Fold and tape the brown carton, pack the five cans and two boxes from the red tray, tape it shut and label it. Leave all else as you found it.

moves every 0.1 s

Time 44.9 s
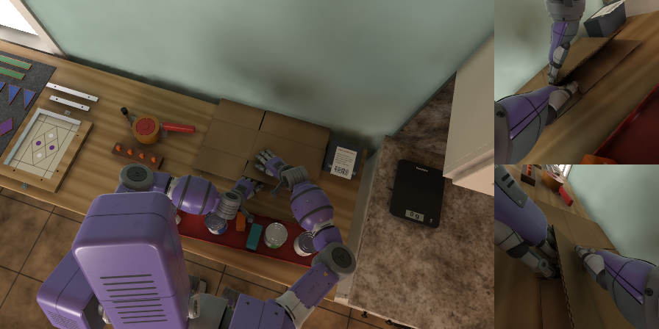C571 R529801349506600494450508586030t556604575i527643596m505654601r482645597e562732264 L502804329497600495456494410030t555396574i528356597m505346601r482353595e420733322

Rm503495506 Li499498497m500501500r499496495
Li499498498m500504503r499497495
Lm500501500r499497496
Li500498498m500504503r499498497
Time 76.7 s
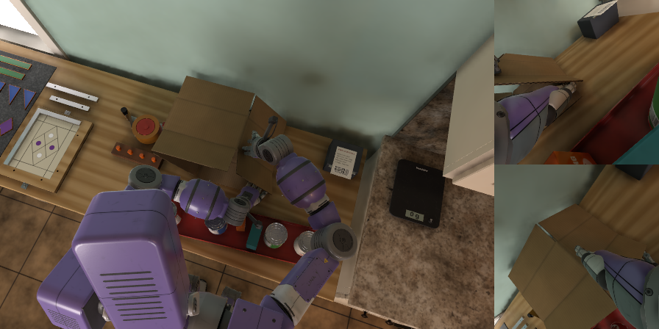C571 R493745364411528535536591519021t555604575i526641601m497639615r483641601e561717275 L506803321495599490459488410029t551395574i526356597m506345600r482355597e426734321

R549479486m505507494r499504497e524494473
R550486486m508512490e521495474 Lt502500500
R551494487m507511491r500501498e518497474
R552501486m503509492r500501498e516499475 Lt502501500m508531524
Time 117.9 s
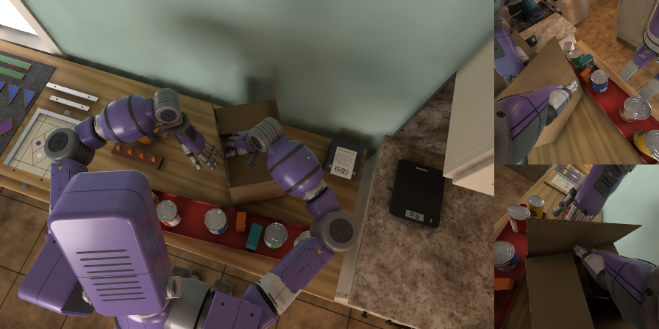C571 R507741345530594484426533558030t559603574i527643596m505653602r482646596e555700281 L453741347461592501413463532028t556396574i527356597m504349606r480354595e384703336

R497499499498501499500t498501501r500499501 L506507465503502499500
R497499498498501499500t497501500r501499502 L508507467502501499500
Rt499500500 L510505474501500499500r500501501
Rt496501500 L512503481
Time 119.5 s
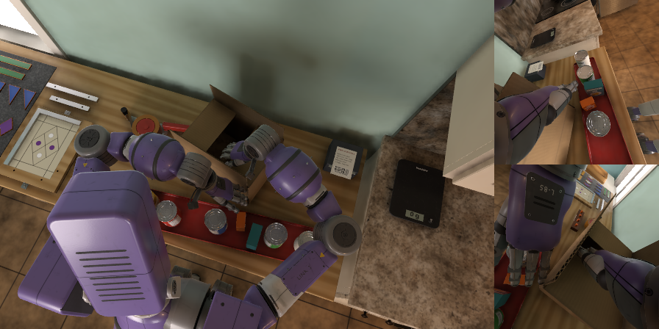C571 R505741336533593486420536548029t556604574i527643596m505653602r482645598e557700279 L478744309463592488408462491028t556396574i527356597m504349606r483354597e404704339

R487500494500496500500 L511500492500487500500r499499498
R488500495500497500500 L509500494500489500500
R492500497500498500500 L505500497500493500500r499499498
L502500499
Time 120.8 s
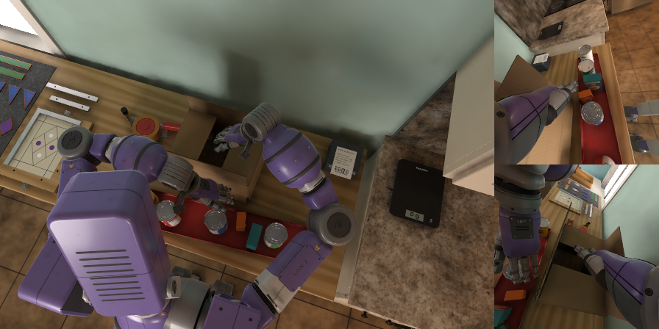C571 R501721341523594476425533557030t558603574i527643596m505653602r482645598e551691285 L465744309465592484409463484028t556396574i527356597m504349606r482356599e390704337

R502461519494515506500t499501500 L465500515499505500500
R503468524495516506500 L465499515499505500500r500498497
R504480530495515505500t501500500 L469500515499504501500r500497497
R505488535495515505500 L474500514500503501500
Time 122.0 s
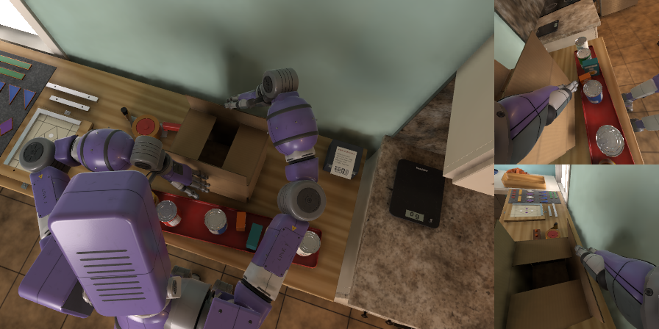C571 R503722365494591458447533578030t556604574i527643596m505653602r482645598e535689298 L447744320464592486408463492028t556396574i527356597m504349606r482355597e369704330

hold
hold
R497501491501497499500 L500500501
R493502481502493497500 L501500503500499500500
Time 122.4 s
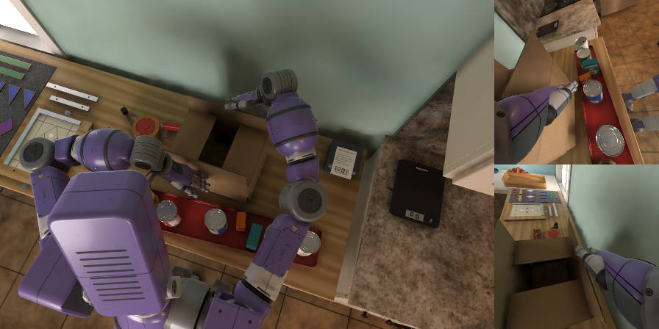C571 R502722364496591459446533578030t556604575i527643596m505653602r482645598e537689297 L447744321464592486407463492028t556396574i527356597m504349606r482355597e369704330

R493504476504491495500t500500499
R494506474505489494500i500501500
R496511475505488494500i501501500
R497514479505489494500i502499502 L500499501
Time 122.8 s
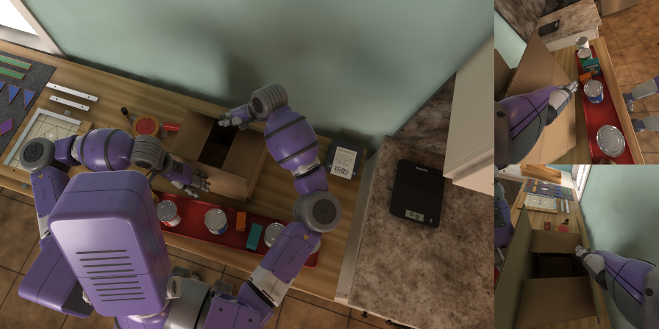C571 R501725354509594466438532572031t556604574i525646594m505653602r482645598e545692291 L447744321464592486407463491028t556396574i527356597m504349606r484356598e369704330

R498514485504492495500 L498493502500503500500r497499499
R499511491502494497500i504496504e507502494 L495485504499507500500r497498498
R500506496i504496504 L493477506498511500500r496498498
R500502498i504496504 L493471508497513500500r496498498e502485502
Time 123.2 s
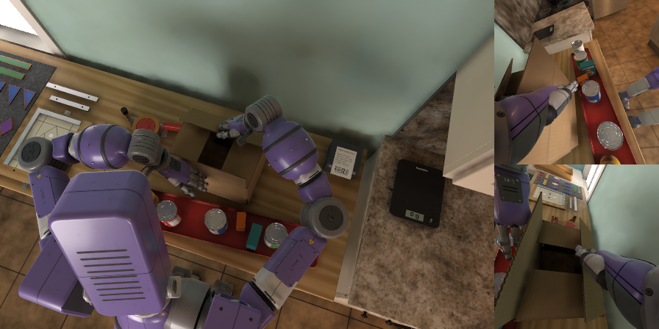C571 R501729350516594471434532568030t556604574i525645595m505653602r482645598e548694288 L445738322463592488407463501028t556396574i527356597m504349606r483355598e369702330

Ri504497504 L494469509498513500500
Ri504497504 L495468511498513501500
L496469511498512501500
L497471510498511500500r499502501
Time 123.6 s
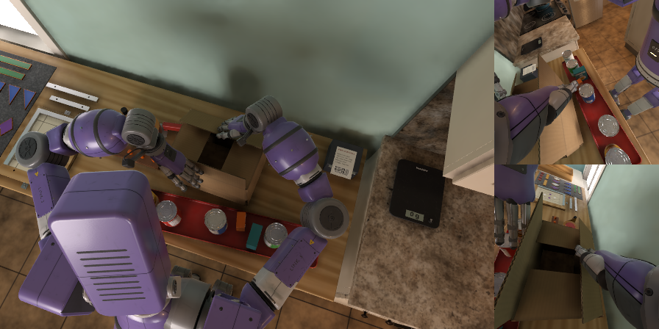C571 R501729350516594471434532568030t556604574i527644597m505653602r482645598e548694288 L443726326460591492410462520028t556396574i527356597m504349606r481354597e371696332

L498481506499507500500
Lr500500499
Lr500497497
L500500500r500497497
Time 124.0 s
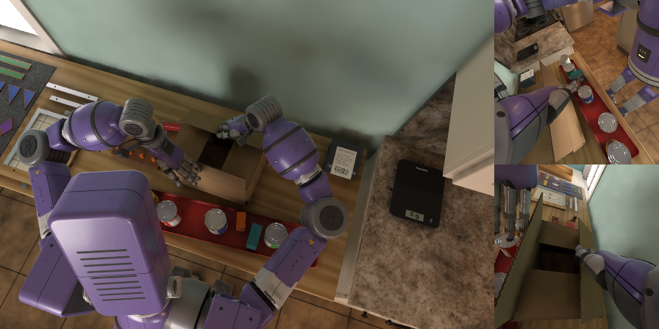C571 R501729350516594471434532568030t556604574i528644597m505653602r482645598e548694288 L442721328460591494411463526028t556396574i527356597m504349606r481354597e373694333

R500501499i501498502 L500500502500500500500
R499503494500500499500 L501498507500502500500
R499506489501501498500 L503496514500503500500
R500506490 L506496519500502500500r499500500
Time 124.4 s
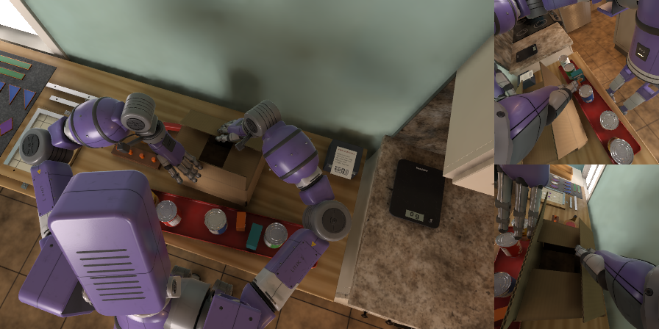C571 R500730347517595472435532569030t556604574i526645596m505653602r482645598e550694287 L443720332459591495412462529028t556396574i527356597m504349606r484354596e374694333

R500505495 L507497521r498501500
R500504499i502496504 L508501521
R500503500500498499500 L508504522
Ri503497503m500499501 L508507522r495499499
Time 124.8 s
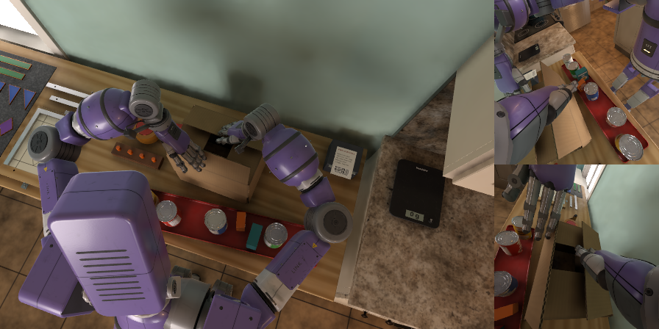C571 R500731346517595473435532569030t556604574i526643597m504654601r482645598e551695286 L446720340460591495412463531028t556396574i527356597m504349606r487354596e379694335

Ri503497503 L507510521r494499499
R500502500i502499502 L507513520r494501502e508501502
R500502500i499502498m503497503 L506514518r493501502
Ri498502497m504496504 L504510512r492501502
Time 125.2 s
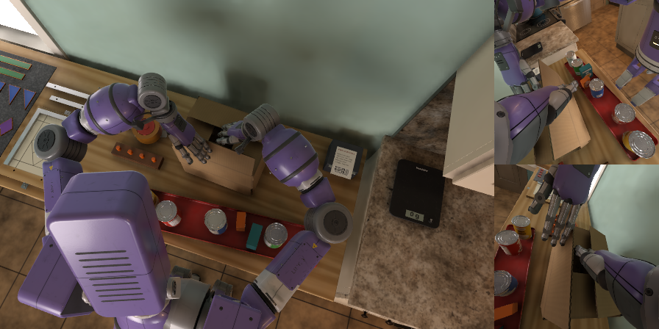C571 R500731346517595473435532569030t556604574i528642599m502655600r482645597e551695286 L449724347461592495412464531028t556396574i527356597m504349606r486353594e382695336

Ri498502498m505496505 Lr492503504
Rm502499501 Lr491504504
Rm500501499 L500501501
Rr503498502 Lr491503502
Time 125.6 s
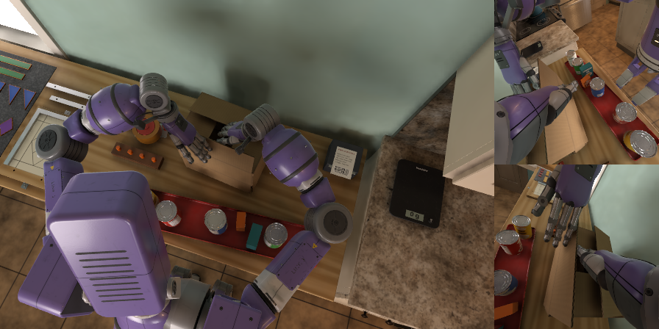C571 R500732346517595473435532569030t556604574i527644597m505653602r480647595e551695286 L449725348460592496412463531028t556396574i527356597m504349606r483355598e383696336

R500501500m499501499
Rr504497503
Rt502499500
Rr500500501 Lr497501500
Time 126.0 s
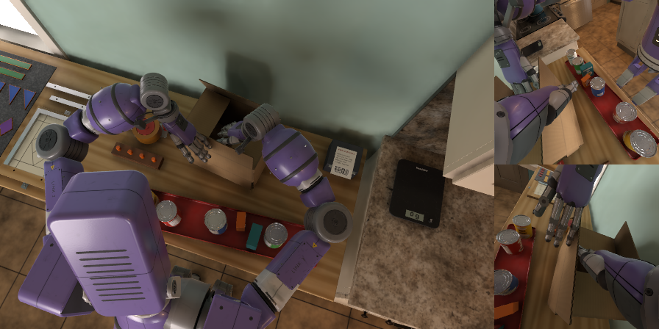C571 R500732346518594472435532569030t556604574i527644597m505653602r484644598e551695286 L449725348460591495412463530028t556396574i527356597m504349606r477357598e383696336

Rr499501499
Rt503499501 Lr501500500
Rr499501498 Lr502501501
Rt501500500r499502497 Lr503500501
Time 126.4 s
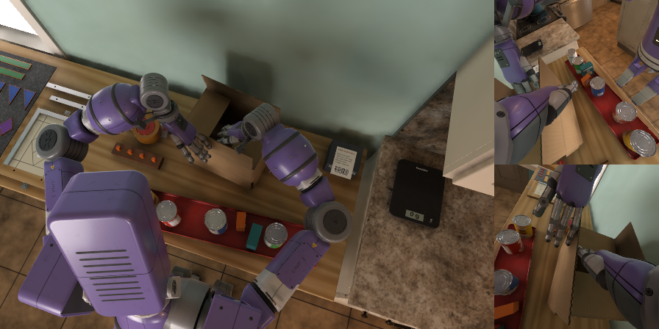C571 R500732346518594472435533568030t557603575i527644597m505653602r483643600e551695286 L449725348460591495412463529028t556396574i527356597m504349606r478358599e383695336

Rt498501500r499502497 L501501499r501500501
L505511491501497500500r501500500
L509522481502494499500r503498498
R500503500500499499500t501500500 L513526477502492499500
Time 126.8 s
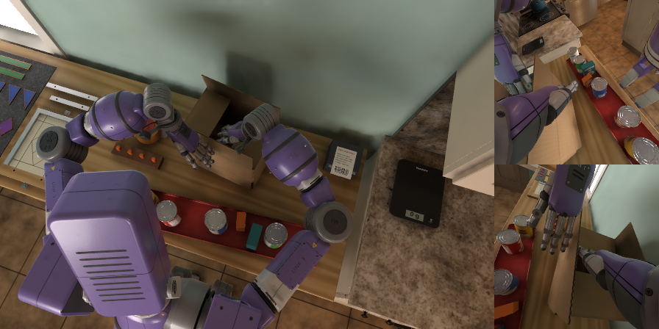C571 R500732346518594472435532568029t556604574i527644597m505653602r482642601e551695286 L451731343460592495410463523028t556396574i527356597m504349606r481356598e382698336

R499506501501498499500 L518525476503492499500
R498511502501497498500 L524522478503492499500
R497515503501496497500t499500500 L528519479503491499500
R496516504502495497500t498501500 L529517481502491500500
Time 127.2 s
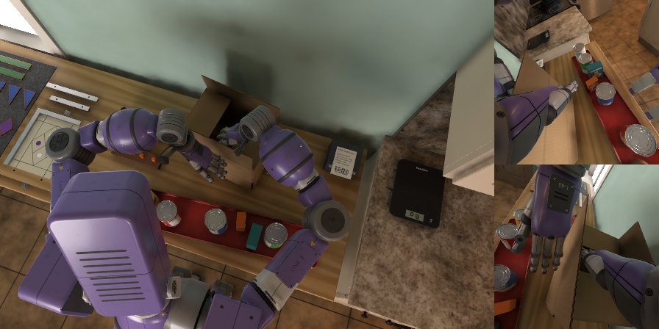C571 R500737347522594475432534565030t557604574i527644597m505653602r482642601e550696287 L462740334462592494408462510028t556396574i527356597m504349606r482355597e385702337

R496515503502495498500t499500500 L529515482502491500500e521503505
R498510501501497498500 L525511487501493499500
R499505498 L522507492501495499500
R499500491500498500500t501500500 L515503488500494499500
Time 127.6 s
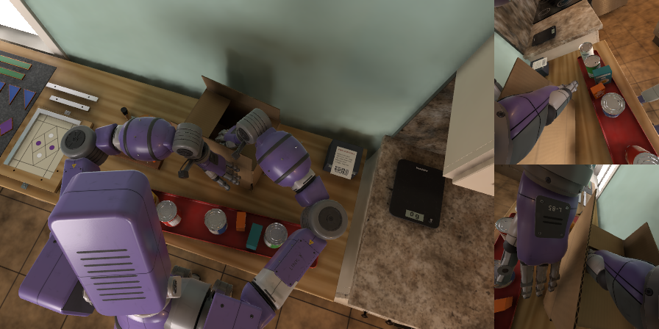C571 R499740347525594477431534563029t555604574i527644597m505653602r482642601e549698288 L472744329462592492407462501028t556396574i527356597m504349606r482355597e394703338

R499500483500496500500t499500500 L509501479500494500500
R499500478500494500500t500501500 L505500473500493500500
R499500477500494500500t501500500 L504500473500493500500
R499500479500495500500 L503500475500494500500
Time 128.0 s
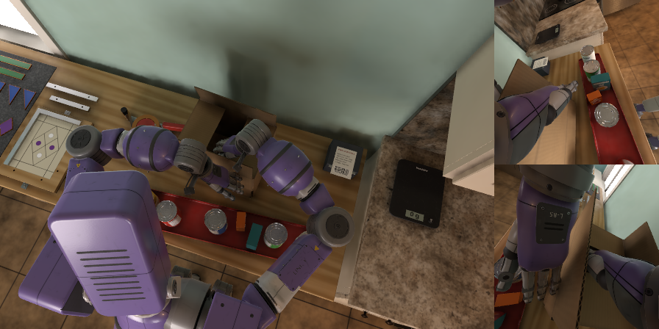C571 R498740339527594479426534558029t555604574i527644597m505653602r482642601e553699284 L474744318464592488408462491028t556396574i527356597m504349606r482355597e397704339

R499500481500496500500e509498490 L501500478500495500500
R498500483500496500500 L500500480500495500500
R498499485500496500500t502499500 L500500482500495500500
R499500490 L500500488
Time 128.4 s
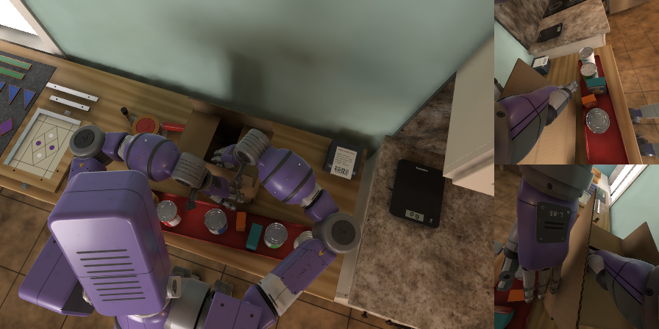C571 R498740332528594481423534554029t555604574i527644597m505653602r482642601e556699280 L474744310464592486409462485028t556396574i527356597m504349606r482355597e399704339

hold
hold
hold
R509487508500498502500t500500501 L497497499500502500500
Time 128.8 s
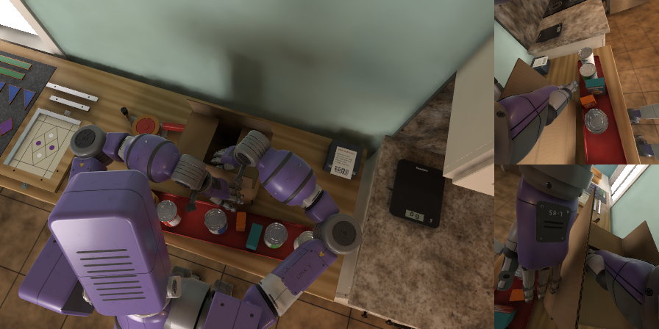C571 R498740332528594481423534553030t557604574i527644597m505653602r482642601e557699280 L474744309464592486409462485028t556396574i527356597m504349606r482355597e400704339

R519476515501496503500t499500500 L495494499500504500500
R529478517503494505500 L494490501499506500500
R536488515504493506500t498501500 L495487503498507500500
R544497513504492508500t494502500 L496485504498508500500
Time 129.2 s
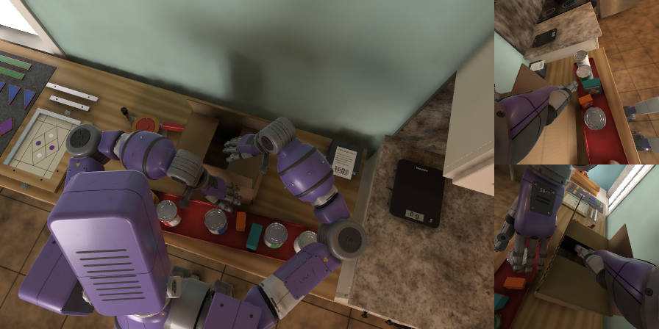C571 R511732339522597487416525547030t556604574i527644597m505653602r482642601e559698277 L472739310463592488407462494028t556396574i527356597m504349606r482355597e398702339

R548504512504491509500t498501500 L496483506498508500500
R548508512505492509500t501500500e509507485 L496481507497508500500
R545510512505492509500 L496478508497509500500
R538514511504492508500 L495475509497511500500
